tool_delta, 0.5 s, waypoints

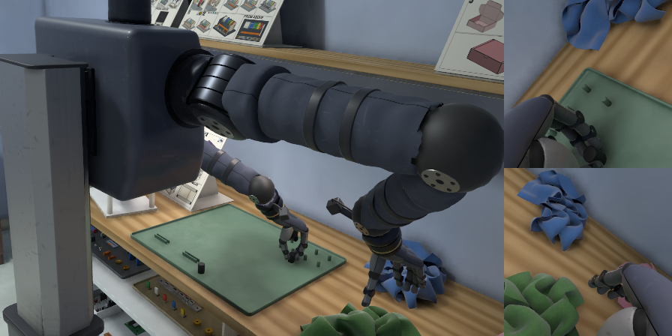R 303 501 805, 0 100 0, 78 0 62, 96, tips 15 -12 123, 21 106 124, 4 106 125, -13 107 122, -28 104 102. L 158 624 1159, 0 100 0, -92 0 -40, 10, tips 15 -34 124, 24 -59 125, 6 -59 125, -10 -40 62, -21 -39 56. Base. Camera 653, 2 31 95, 100 -8 0

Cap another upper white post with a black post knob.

L456543450500500508490t501486495i498509497m500508497r500499495l500499497 B500500500
